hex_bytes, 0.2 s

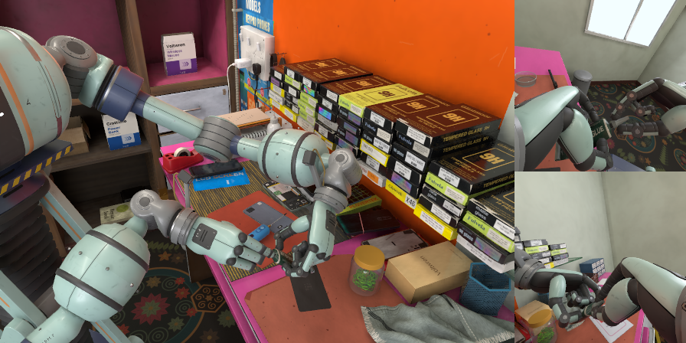R 13 479 487, 76 62 22, 51 -36 -78, 0, tips 15 36 124, 16 57 125, 7 44 68, -10 42 60. L 37 510 495, -76 65 -9, -23 -13 97, 18, tips 16 -24 107, 17 -68 108, 6 -45 63, -10 -43 55. Camera 671, 0 53 85, 100 0 0

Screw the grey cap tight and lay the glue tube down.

800800800800800800FDA8057EA802800818803800800800800800800800800800800800800F84800800800800800800800800800800800800
